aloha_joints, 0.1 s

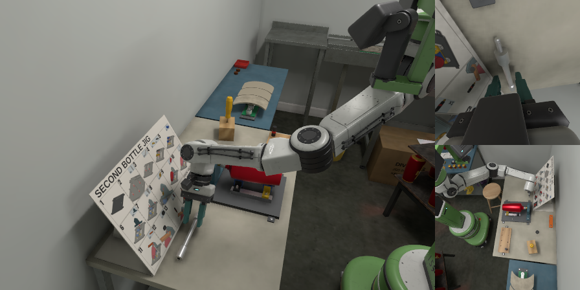R joints -55 70 97 61 -45 -81 74, 856 306 40, -1 50 -87, -100 -1 0, 34. Torso joints 496. Base. Camera 616 934 797, 22 -79 -57, -96 -29 4
[-0.962, 1.215, 1.695, 1.062, -0.793, -1.417, 1.289, 0.36, 0.496, 0.000, 0.000, 0.000]

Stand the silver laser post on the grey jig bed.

[-0.945, 1.186, 1.695, 1.016, -0.774, -1.383, 1.294, 0.36, 0.496, 0.000, 0.000, 0.000]
